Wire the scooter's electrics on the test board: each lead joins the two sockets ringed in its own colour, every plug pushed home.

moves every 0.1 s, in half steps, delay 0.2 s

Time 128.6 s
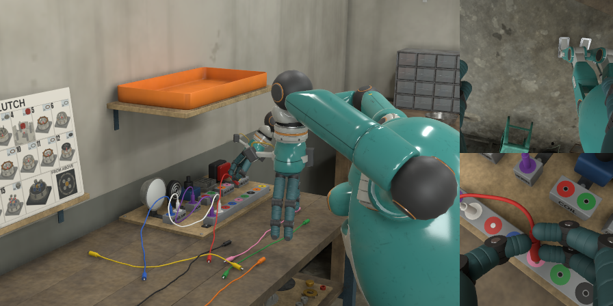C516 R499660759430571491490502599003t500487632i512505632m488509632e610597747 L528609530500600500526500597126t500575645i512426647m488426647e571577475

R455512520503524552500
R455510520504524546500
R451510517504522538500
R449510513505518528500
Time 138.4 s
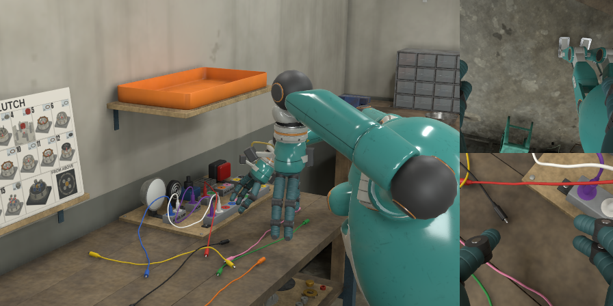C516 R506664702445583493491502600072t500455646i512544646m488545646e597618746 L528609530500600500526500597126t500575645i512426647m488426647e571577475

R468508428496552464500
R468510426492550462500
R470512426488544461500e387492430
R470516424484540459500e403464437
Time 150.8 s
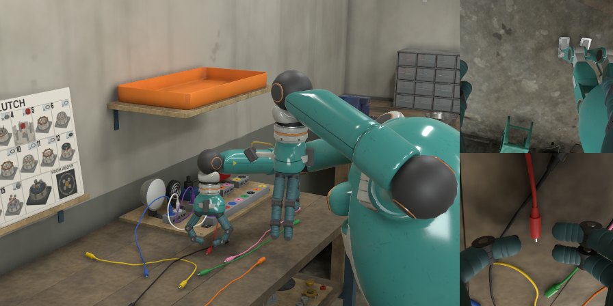C516 R485683670496598483597500477027t500478630i512521630m488522630e552636716 L528609530500600500526500597126t500575645i512426647m488426647e571576475

R500518500
R500512502
R502504508
R505502516
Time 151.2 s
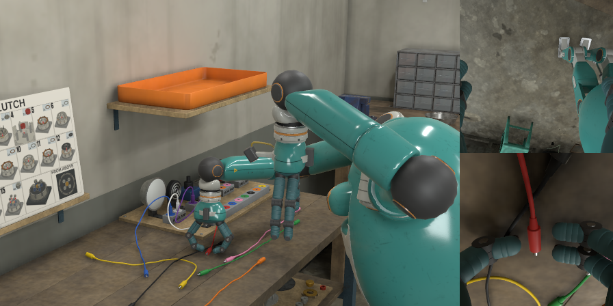C516 R485688670496598483597500476027t500478630i512521630m488522630e553637715 L528609530500600500526500597126t500575645i512426647m488426647e571576475

R507502520i500500501
R507500522
R505502522
R505502518
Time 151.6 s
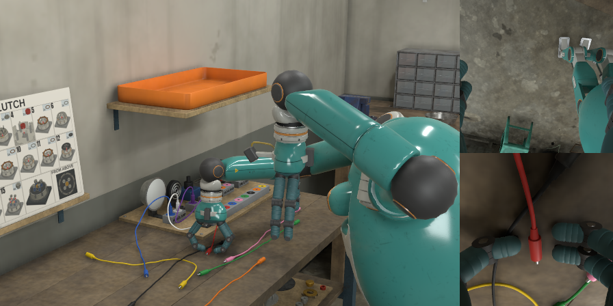C516 R486688673496598483597500476026t500478629i512521630m488522630e555637718 L528609530500600500526500597126t500575645i512426647m488426647e571576475

R500502504
R497502486
R495504480
R495504482i500501501
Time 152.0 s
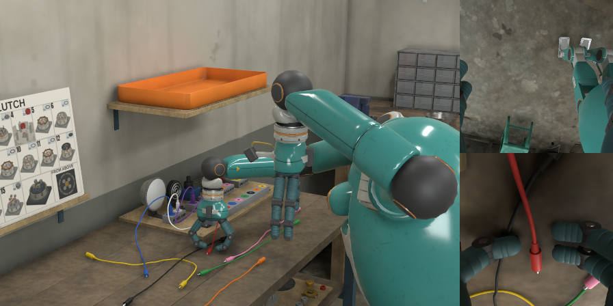C516 R486688675496598483597500476026t500478629i512521630m488522630e555637718 L528609530500600500526500597126t500575645i512426647m488426647e571576475

R497504488
hold
Ri500502502
hold
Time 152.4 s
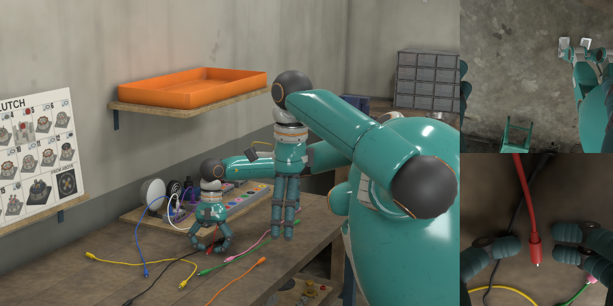C516 R486688673496598483597500476026t500478629i512520630m488522630e554637717 L528609530500600500526500597126t500575645i512426647m488426647e571576475

Rt500504500i500497501m500496500
Rt500505500i500496501
Ri500496501m500495500
Rt500503500i500496501m500495500
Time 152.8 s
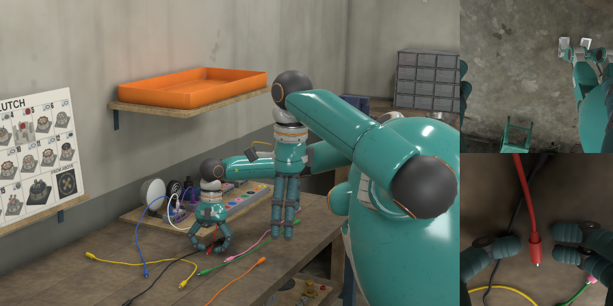C516 R486688672496598483597500476023t500479629i512519630m488520630e554637717 L528609530500600500526500597126t500575645i512426647m488426647e571576475

Rt500503500i500496501m500495500
Rt500503500i500496501m500495500
Rt500503500i500496501m500495500
Rt500504500i500496501m500495500
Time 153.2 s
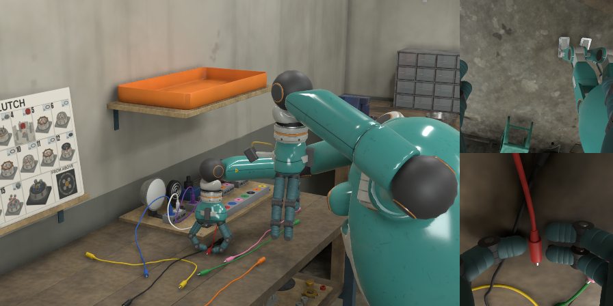C516 R486688672496598483597500476014t500483629i512514630m488514630e554637717 L528609530500600500526500597126t500575645i512426647m488426647e571576475

Rt500504500i500496501m500495500
Rt500501500i500496501m500501500
Ri500500501m500499500
Rt500508495i500494497m500493496
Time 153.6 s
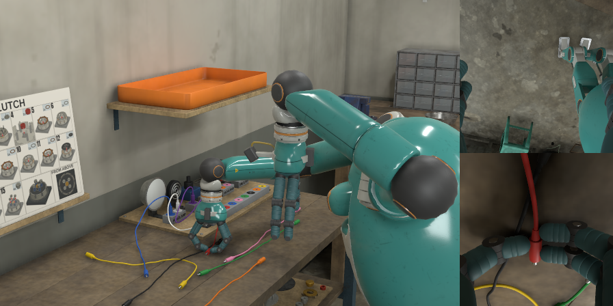C516 R486688672496598483597500476006t500486630i512510630m488510631e554637717 L528609530499600500526500597126t500575645i512426647m488426647e571576475

Rt500516489i500489493m500486492
Rt500521485i500484490m500482489
hold
R500498500
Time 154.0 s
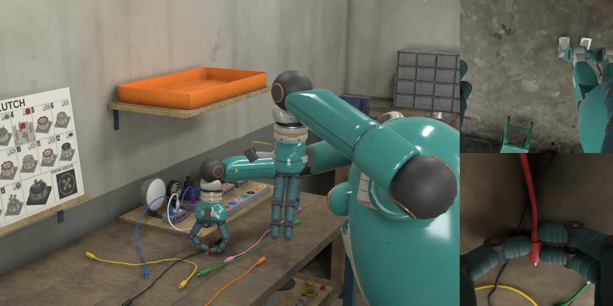C516 R486689672496598483597500476004t500488629i512508629m488509630e554637717 L528609530500600500526500597126t500575645i512426647m488426647e571576475

R500492500t500520485i500485491
R500484500t500519486
R498478498t500516489i500488493m500485491
R498476498t500515490i500489494m500485492
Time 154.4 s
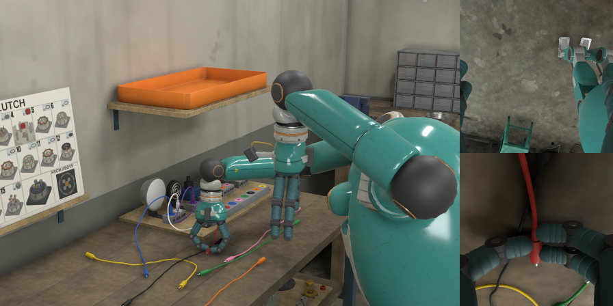C516 R486687672496598483597500476003t500488629i512507629m488509631e554636717 L528609530500600500526500597126t500575645i512426647m488426647e571576475

R500474500
R500484500
R500496500
R500500500
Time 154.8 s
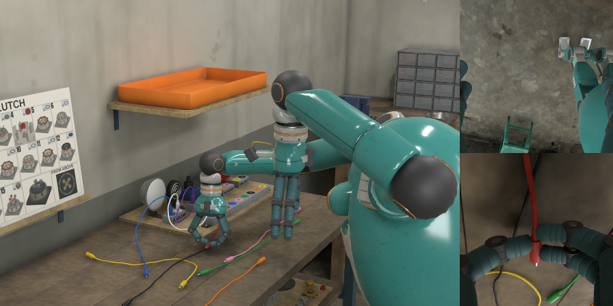C516 R486682672496598483597500476003t500488630i512508630m488509631e553634718 L528609530499600500526500597126t500575645i512426647m488426647e571576475

hold
hold
hold
R505478514508488498500
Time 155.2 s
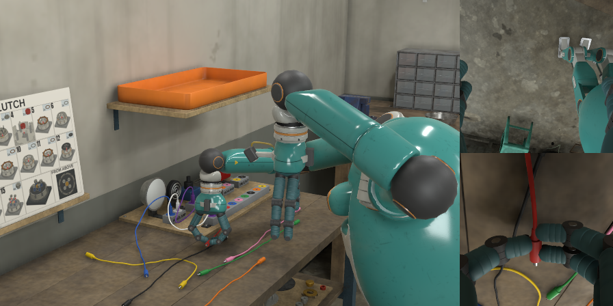C516 R486682672496598483597500476003t500488630i512508630m488509631e553634718 L528609530500600500526500597126t500575645i512426647m488426647e571576475

R511458527518474497500
R512458531524462497500
R515470529528454497500
R515476527530450500500e490460507
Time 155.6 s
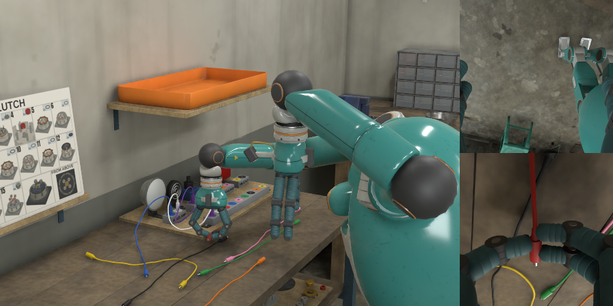C516 R487676676498600492599501489003t500488630i512508630m488509631e551628719 L528609530499600500526500597126t500575645i512426647m488426647e571576475

R515480523530448502500e495454514
R515484523530448506500
R517486525528448507500
R517488525524446509500
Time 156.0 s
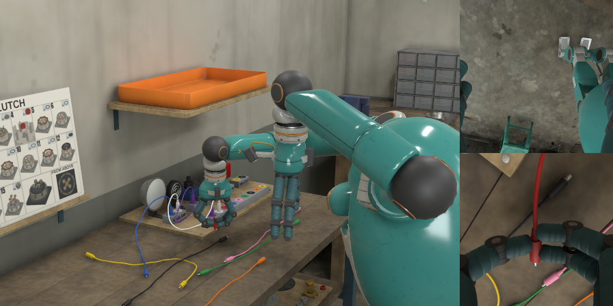C516 R490671682496599514596500528003t500488630i512508630m488509631e551620722 L527609530500600500526500597126t500575645i512426647m488426647e571577475

R517490525521446513500
R519490525519446515500
R519492525517446515500
R519492527515446519500t500517489i500487493m500485491
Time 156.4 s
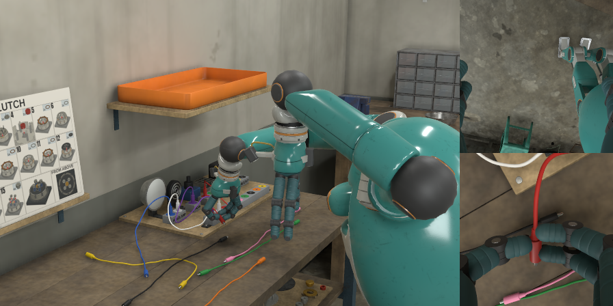C516 R494669688478594527577500564003t500488630i512507630m488509631e558615729 L527609530500600500526500597126t500575645i512426647m488426647e571577475

R519492529513446521500t500518486i500486491m500483489e578488548
R520494531511446521500t500520485i500484490m500481488
R518494531509446520500t500521484i500483489m500480487
R518494533505446522500
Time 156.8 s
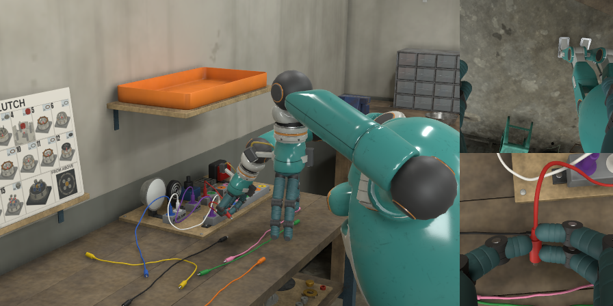C516 R497667694453585523544500590003t500488630i512507630m488509631e575612740 L528609530500600500526500597126t500575645i512426647m488426647e571577475

R520496535503446524500
R520496535501448524500t500520485i500485490m500482488
R518494535499452524500t500522483i500484489m500480487
R516496537497454524500t500520485i500485490m500481488
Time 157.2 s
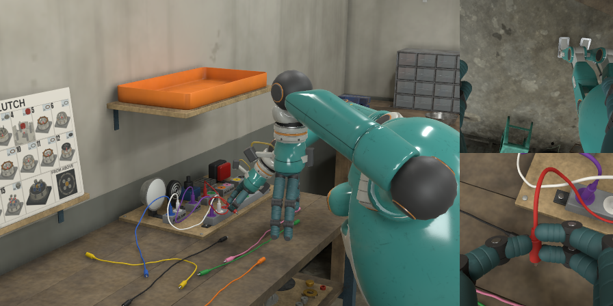C516 R501665701433574503504500600003t500488630i512507630m488509631e598602747 L528609530500600500526500597126t500575645i512426647m488426647e571577475

R518496539493458524500t500517488i500487492m500484490
R520496543491462526500t500516489i500488493m500485491
R522496547489468527500
R523496555487478527500e526492497
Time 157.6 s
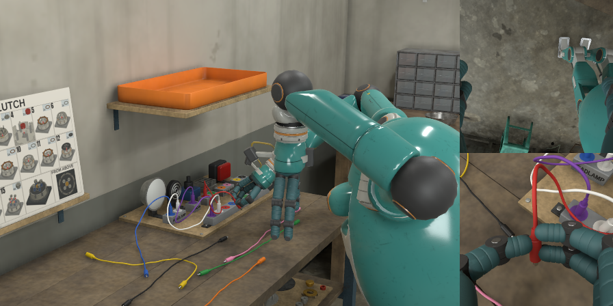C516 R505664709423560478472500596003t500488630i512507630m488509632e611592746 L528609530500600500526500597126t500575645i512426647m488426647e571577475

R521494561486490529500e516502499
R511490567488502531500t500517488i500487492m500484490e510512501
R498496576488518533500t500518487i500486491m500483490e504528504
R480496577488530531500t500519486m500483489
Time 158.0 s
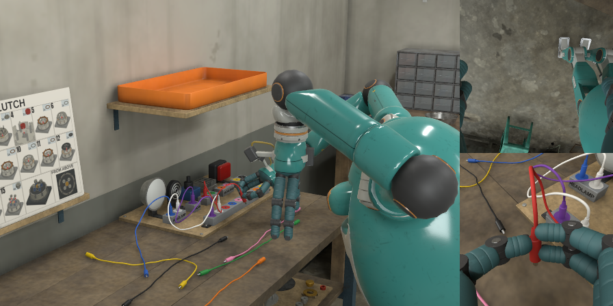C516 R509662722416540463460500592003t500488630i512507630m488509632e616592746 L528609530499600500526500597126t500575645i512426647m488426647e571576475

R457502562495532524500t500520485i500485490m500482488
R444516539497526514500t500522483i500483489m500480487
R443514519498516508500
R458514506
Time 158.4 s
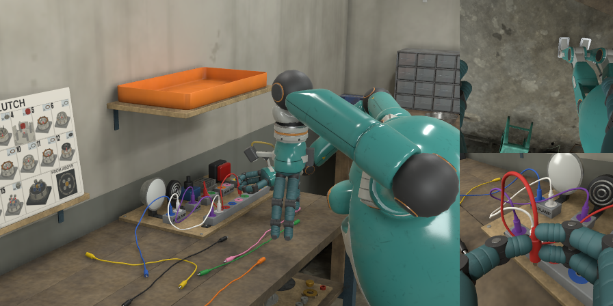C516 R502661738404520480479500598003t500488630i512507630m488509632e614602747 L528609530500600500526500597126t500575645i512426647m488426647e571576475

R478508501t500520485i500485490m500482488
Rt500517488i500487492m500484490
Rm500484491
hold
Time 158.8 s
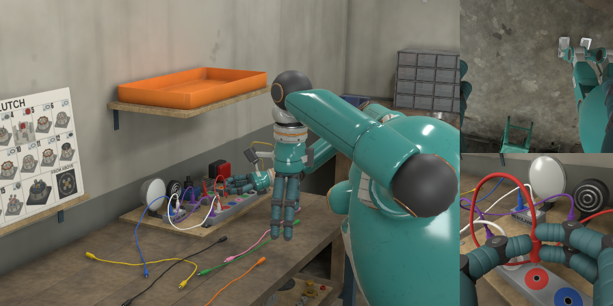C516 R495663740403517484484500599003t500488630i512507630m488509632e611608747 L527609530500600500526500597126t500575645i512426647m488426647e571576475

R500502498502500504500
R502510498503500510500
R504518498505500512500
R504522496505498512500
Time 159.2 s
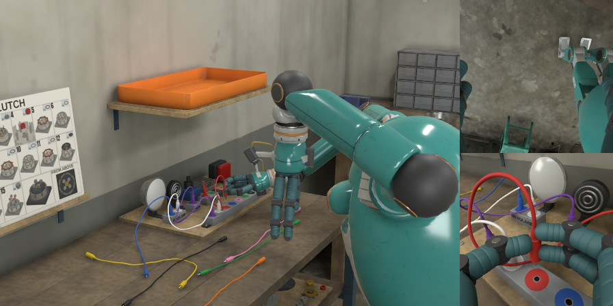C516 R495664739402514484484498599003t500488630i512507631m488509632e611610747 L528609530500600500526500597126t500575645i512426647m488426647e571576475

R502520498
R502518498500500502500
R500512500
R498512500
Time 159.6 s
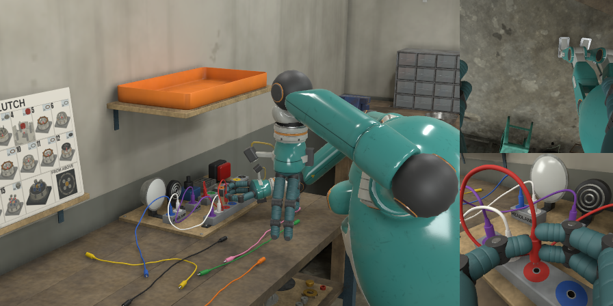C516 R496668739402509484483495598003t500488630i512507631m488509632e611615747 L528609530500600500526500597126t500575645i512426647m488426647e571576475

R496508500
R498508500
R500508500
R502510500t500518487m500483489
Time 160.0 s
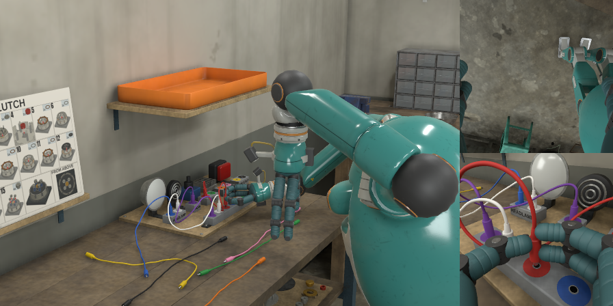C516 R495670739402509484484495599003t500488630i512507631m488509632e610617747 L528609530500600500526500597126t500575645i512426647m488426647e571576475

R502512498500500500500
R504518498t500520485i500485490m500482488
R504524498t500521484i500484489m500480487
R504530498t500522482i500483488m500480486
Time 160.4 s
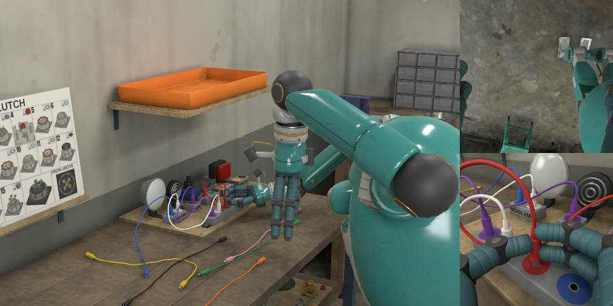C516 R495671739402507484484495599003t500488630i512507631m488509632e610619746 L528609530500600500526500597126t500575645i512426647m488426647e571576475

R504532500t500522483
hold
hold
R504524498
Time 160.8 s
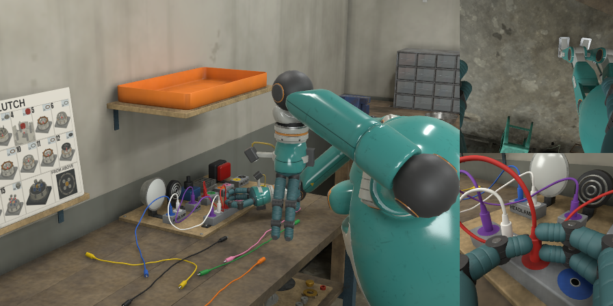C516 R495673739402507484484495598003t500488630i512507631m488509632e609620746 L528609530500600500526500597126t500575645i512426647m488426647e571576475

hold
R504522498
R504514498
R502508498
R502502498
R502498498
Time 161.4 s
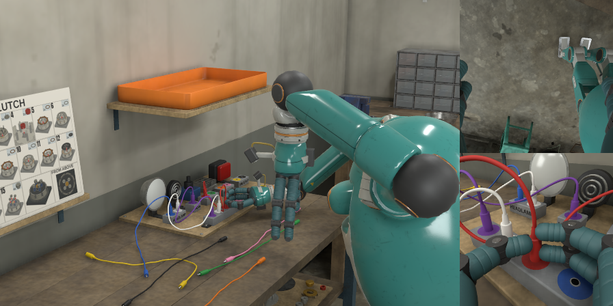C516 R495673739402508484484495599003t500488630i512507631m488509632e609620746 L528609530500600500526500597126t500575645i512426647m488426647e571576475

hold
hold
Rt500521484i500484489m500481487
R502500498t500511490i500493494m500491492
R504500498t500497498i500507499m500505497
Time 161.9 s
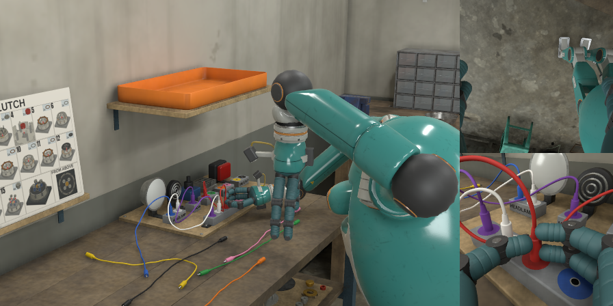C516 R495673739402508484484495599003t500488630i512507631m488509632e610619746 L527609530499600500526500597126t500575645i512426647m488426647e571576475

R508498500t500490499i500514500m500512498
R520494503t500488500i500514500m500512499
R528486505t500491501i500509501m500509501
R536480506t500497500m500503500
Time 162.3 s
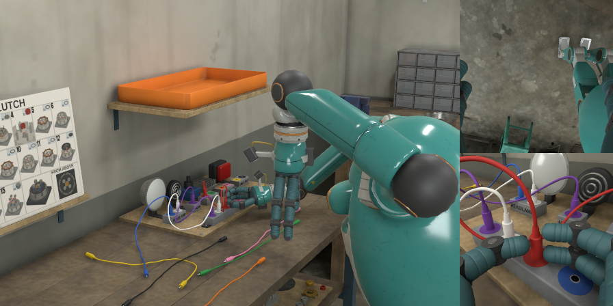C516 R497672739402508484484495599020t500481629i512518630m488518630e611618746 L528609530499600500526500597126t500575645i512426647m488426647e571576475

R538478506
R534480506
R526482503
R514490501
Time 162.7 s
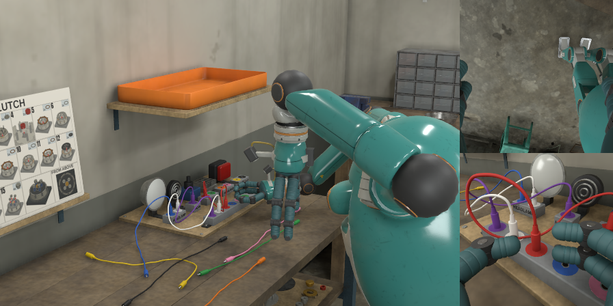C516 R505668741402509484484495599027t500477629i512521631m488521630e616610747 L528609530499600500526500597126t500575645i512426647m488426647e571576475

hold
hold
R510494501500508498500
R522486501500518494500
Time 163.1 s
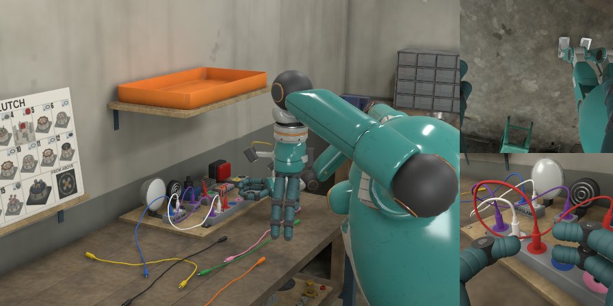C516 R507666741402508484484495599027t500477629i512521631m488521630e616608747 L528609530500600500526500597126t500575645i512426647m488426647e571576475

R522484499501526490500e510456501
R518488497501532488500
R514490495499536488500
R510484495499538488500
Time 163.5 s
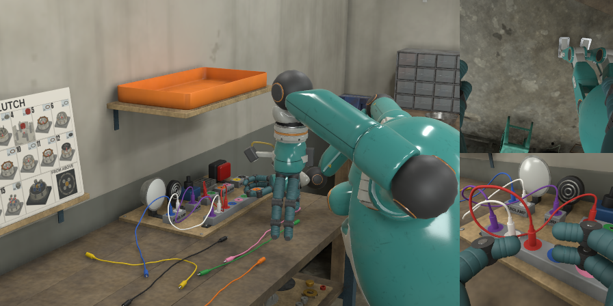C516 R511664741401516503502496600027t500477629i512522631m488521630e619600747 L528609530500600500526500597126t500575645i512426647m488426647e571577475

R510492495497540486500
R510492495495542484500
R510492493493546482500m500500501
R509490490489550479500
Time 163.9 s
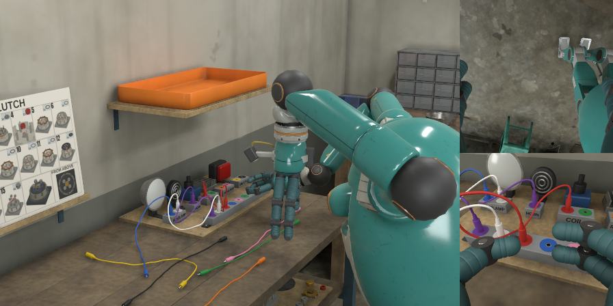C516 R514662741409526531532496595027t500477629i512522631m488521630e618597747 L528609530499600500526500597126t500575645i512426647m488426647e571577475

R509492484485552475500
R507494478481550473500
R499494472473546471500e434542501
R494496468468542468500
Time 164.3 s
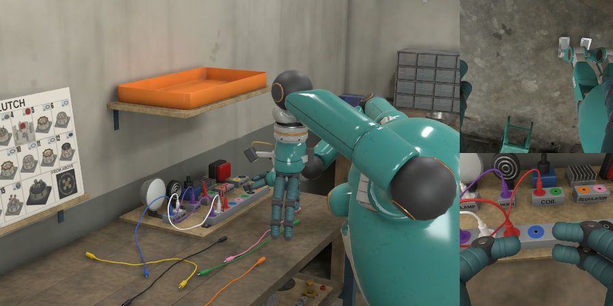C516 R517660738432546558564497577027t500477629i512522631m488521631e610605748 L528609530500600500526500597126t500575645i512426647m488426647e571577475

R488498463462534468500
R484502457456524466500e432506490
R478498455452518465500e438490491
R474502453450514467500e442476489
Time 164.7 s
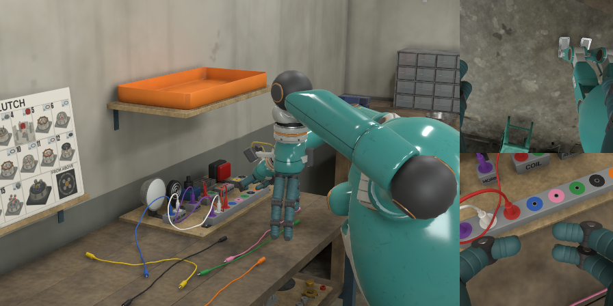C516 R515660729462576554580498559027t500477629i512522631m488521631e594609746 L527609530500600500526500597126t500575645i512426647m488426647e571576475

R473504449447518471500e441478485
R471506448449524473500e441492483
R469510448453530478500e443510481
R471510448457538484500
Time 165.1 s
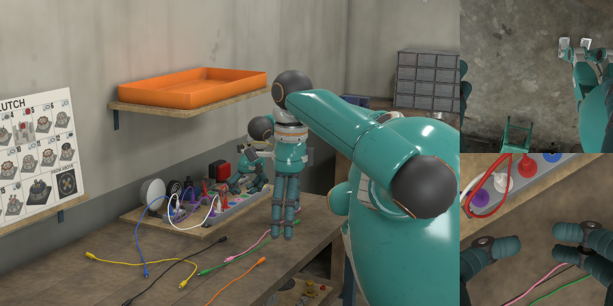C516 R510661717488597523588499548027t500477629i512522631m488521631e581606743 L528609530500600500526500597126t500575645i512426647m488426647e571576475

R473512451461544488500
R474514455466546492500
R478518459474544497500
R482520465480538499500
